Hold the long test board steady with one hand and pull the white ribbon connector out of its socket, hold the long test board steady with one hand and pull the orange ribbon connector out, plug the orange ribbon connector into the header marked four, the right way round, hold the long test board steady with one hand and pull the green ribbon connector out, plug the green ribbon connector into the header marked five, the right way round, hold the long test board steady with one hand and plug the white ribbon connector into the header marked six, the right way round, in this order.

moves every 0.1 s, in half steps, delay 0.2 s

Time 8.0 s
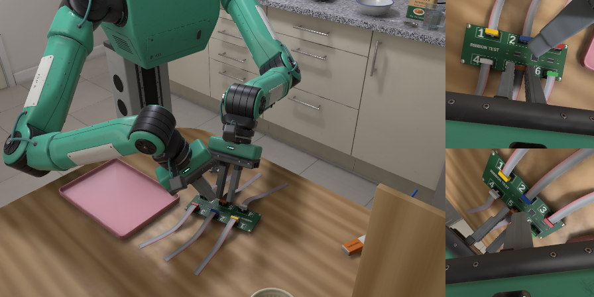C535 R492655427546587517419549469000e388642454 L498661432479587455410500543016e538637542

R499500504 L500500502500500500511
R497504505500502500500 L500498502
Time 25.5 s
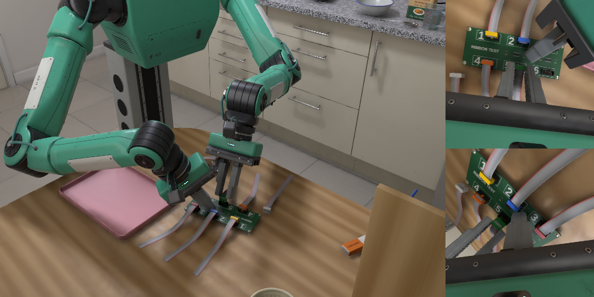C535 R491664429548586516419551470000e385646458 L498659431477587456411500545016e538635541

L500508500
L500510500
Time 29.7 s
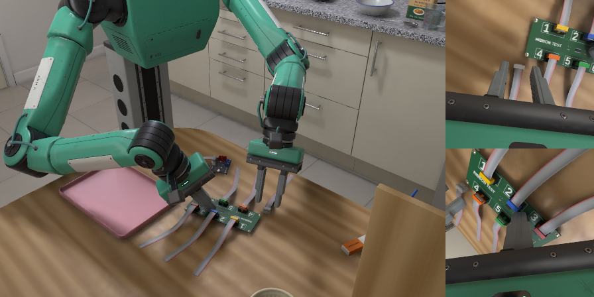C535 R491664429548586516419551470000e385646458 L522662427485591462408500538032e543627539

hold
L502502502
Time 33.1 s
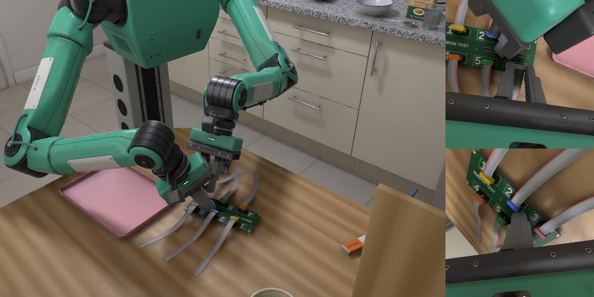C535 R491664429548586516419551470000e385646458 L488659437477587456411499545016e536638542

L500506502
L500508500
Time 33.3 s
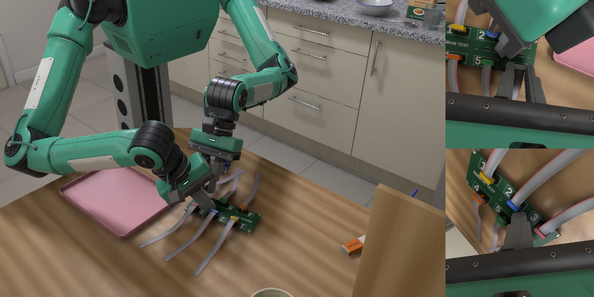C535 R491664429548586516419551470000e385646458 L488660437477587456411499545016e536638542

L502510500
L500512500
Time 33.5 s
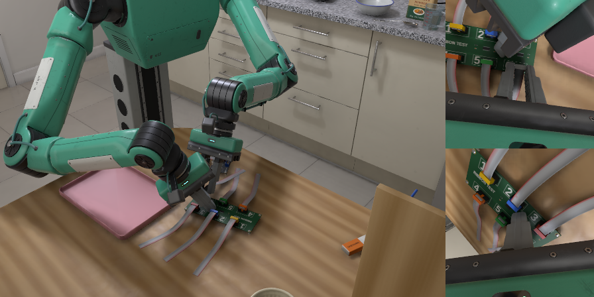C535 R491664429548586515419551470000e385646458 L488660437477587456411500545016e536639542

L500516500500502498500
L500518500
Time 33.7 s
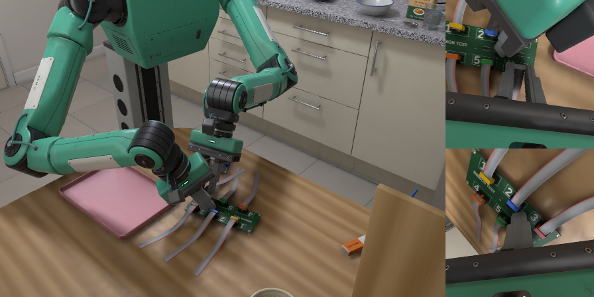C535 R491664429548586515419551470000e385646458 L488661437477587456411500545016e536639543

L502520500
L502522500
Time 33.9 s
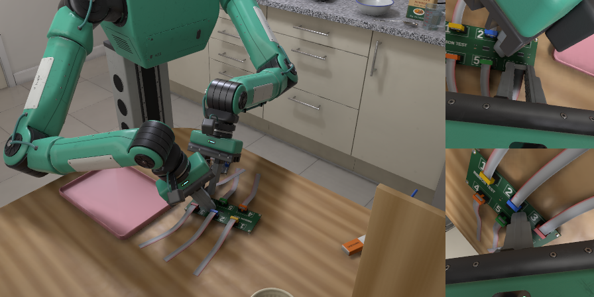C535 R491664429548586515419550470000e385646458 L488661437477587455411500546016e536639543

L502524500
hold
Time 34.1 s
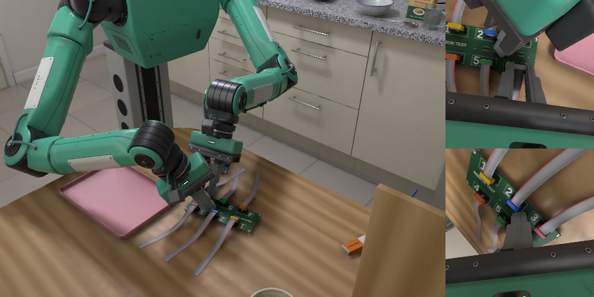C535 R491664429548586515419551470000e385646458 L488662437477586455411500546016e536639543

hold
L502510500
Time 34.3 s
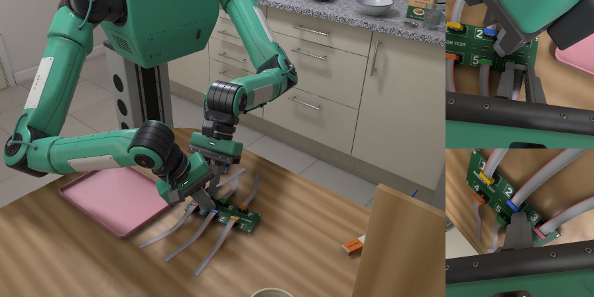C535 R491664429548586515419551470000e385646458 L488662437477586455411500546016e536640543

L502502500504498499511
hold
L498500500
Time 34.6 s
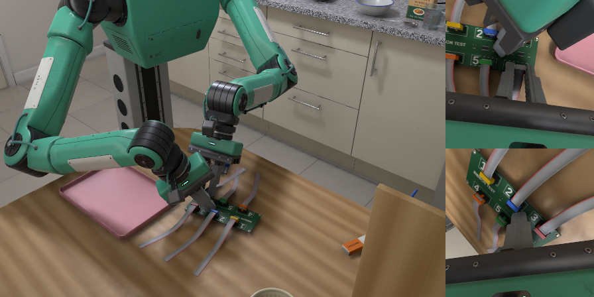C535 R491664429548586515419551470000e385646458 L488662437477586455411500546016e537640543

hold
L500494502
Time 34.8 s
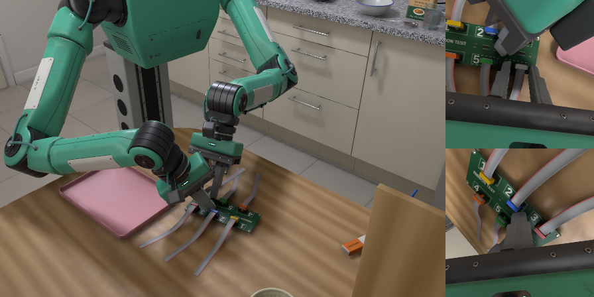C535 R491664429548586516419551471000e385646458 L488663437478587456411500545027e536639543

L498480500
L493468496
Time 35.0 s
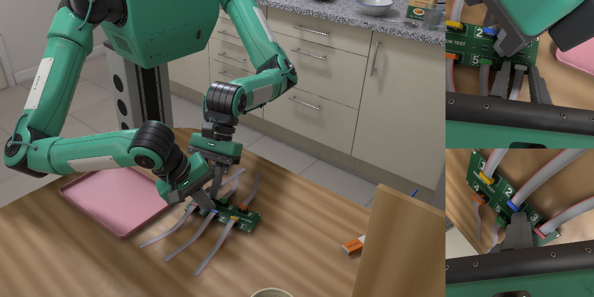C535 R491664429548586516419551471000e385646458 L488663437478587456411500545027e536639543

L478474496
L469490500
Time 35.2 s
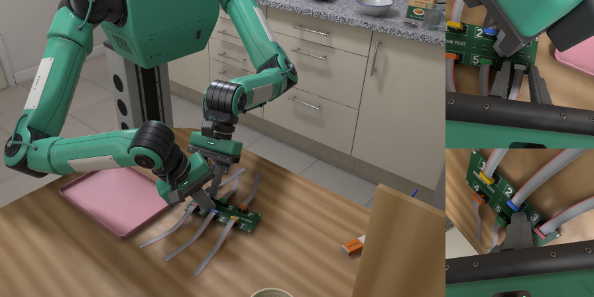C535 R491664429548586516419551470000e385646458 L487660437478587456411500545027e536637542

L477504502e499492496
L490510500e509488498
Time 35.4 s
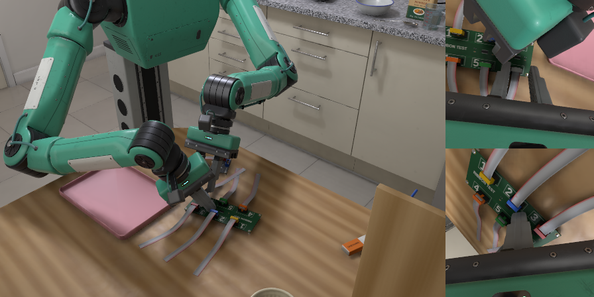C535 R491664429548586516419551470000e385646458 L486658436478587456411500545027e535637541

L502518500
L502518500
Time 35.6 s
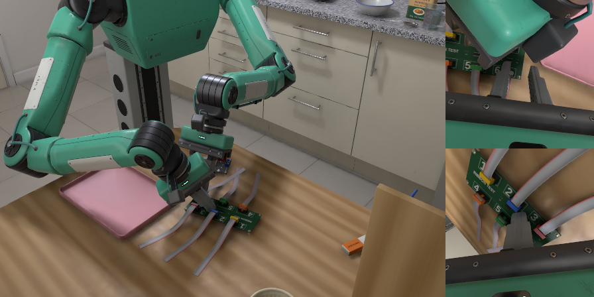C535 R491664429548586516419551470000e385646458 L482658437478587456411500546027e535636540

L502516502
hold
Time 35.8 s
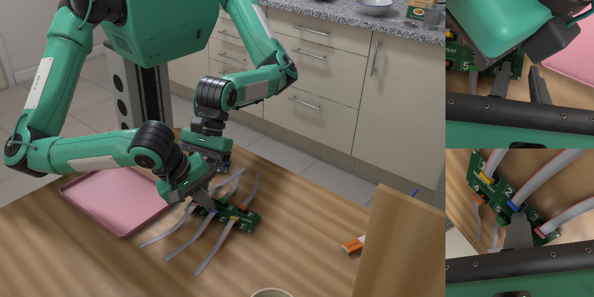C535 R491664429548586515419550470000e385646458 L483659436478587456411500545027e536635540

hold
R501510504 L500502500
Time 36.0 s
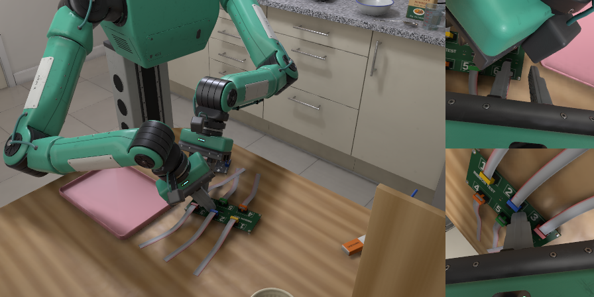C535 R491664429548586515419550470000e385646458 L483659436478587455411501546027e536636540

R501494504 L500490500
R501486504 L500480500
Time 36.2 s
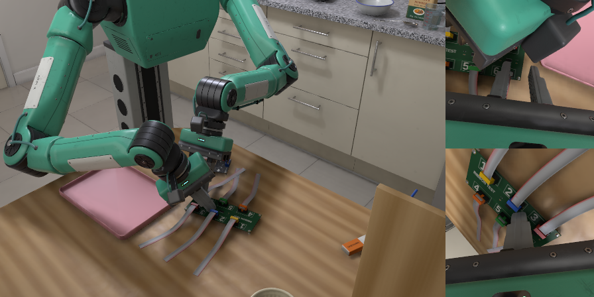C535 R491664429548586515419550470000e385645458 L483659436478587455411501546027e536635540

R499476504 L499470504
R495458503 L502458513
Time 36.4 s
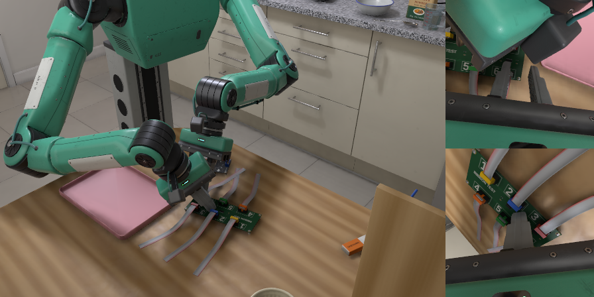C535 R491664429547587516418550471000e386645458 L483659436478587456411500545027e536635540

R490444498498500500520 L507448518500500500511
R480436488 L515436525
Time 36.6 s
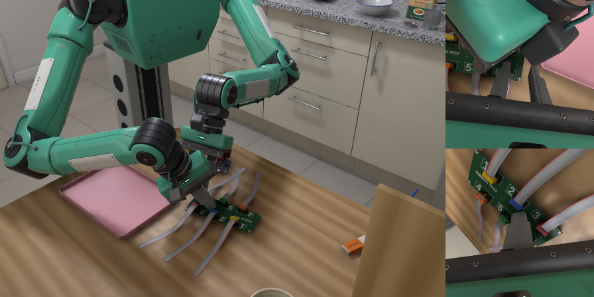C535 R491662429547587516418549471000e386645457 L483656436478587456411500545027e536634539

R470432478500500500532 L523434537500500500511
R463430472 L528432544
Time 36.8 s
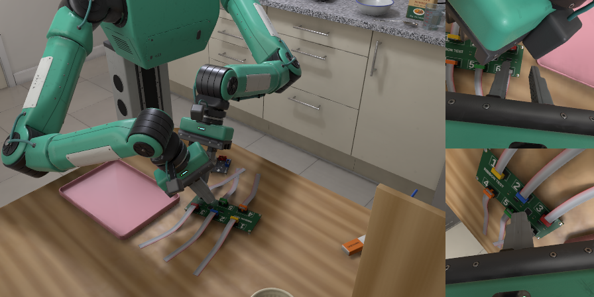C535 R490656428547587516418549471008e386642455 L483651437478587456411500545038e538632539

R463430472500500500520 L528432544500502500511e529488510
R466436477 L525436540
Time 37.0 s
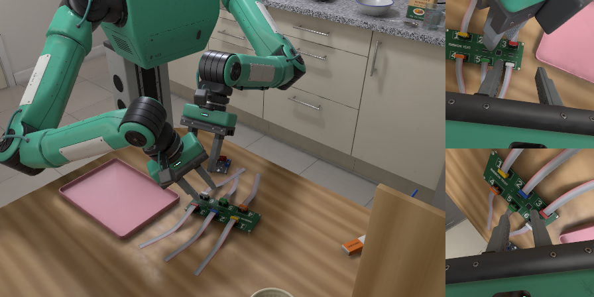C535 R486647425547587516418549471040e384637452 L486642442478587456411500545049e544629540

R471444480 L520446534500500500500
R480460486e502486492 L515460527
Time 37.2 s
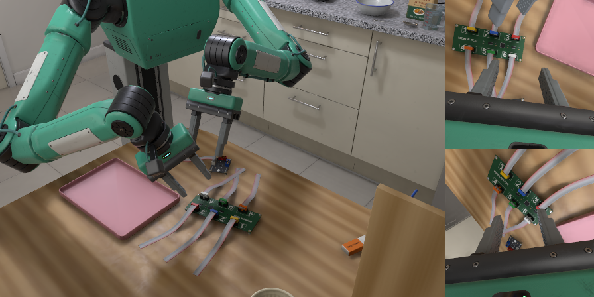C535 R483642422547587516418549471060e383635451 L488636445477587456411500546060e545628541

R487476493e505496495 L509476518
R494488499 L504490509
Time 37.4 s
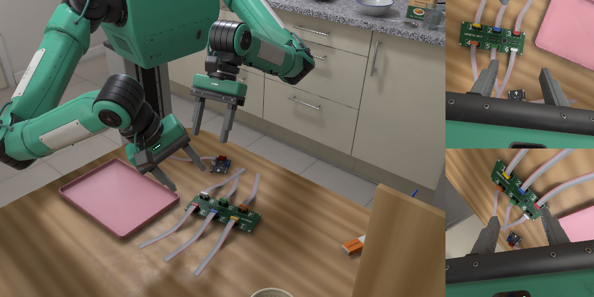C535 R480635419547587515418549471060e382631449 L491630449477587456411500546060e548626542

L501496504
hold
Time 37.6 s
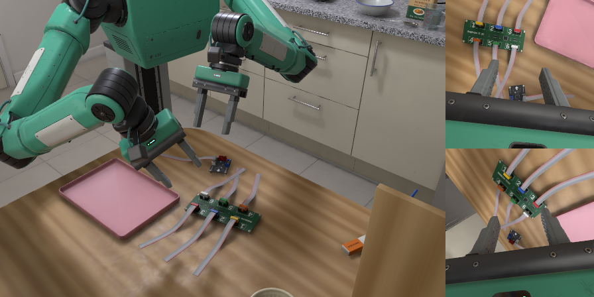C535 R479633419547587516418549471060e382631449 L492628451477587456411500546060e549626542

hold
hold
